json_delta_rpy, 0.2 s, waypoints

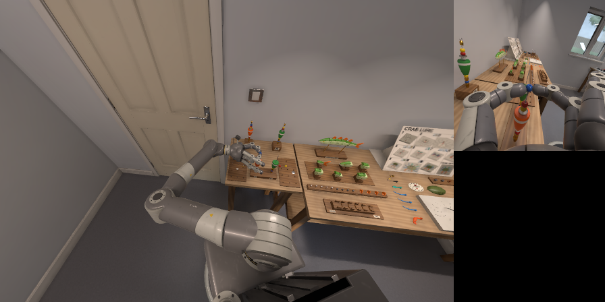R 463 -200 211, -40 -92 -2, -90 39 17, 10, tips 0 -18 158, 30 116 164, 0 15 160, -30 111 167. Camera 13 135 871, 61 -18 -77, -29 -96 0

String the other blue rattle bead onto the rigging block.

{"arm": {"position": {"x": 0.1, "y": 0.1, "z": -0.1}, "grip": 0.00, "thumb": {"thumb_x": 0.0, "thumb_y": 1.7, "thumb_z": -0.7}, "index": {"index_x": 0.0, "index_y": 0.0, "index_z": 0.1}, "middle": {"middle_x": 0.0, "middle_y": -2.0, "middle_z": -1.4}, "ring": {"ring_x": 0.0, "ring_y": 0.5, "ring_z": -0.3}}}
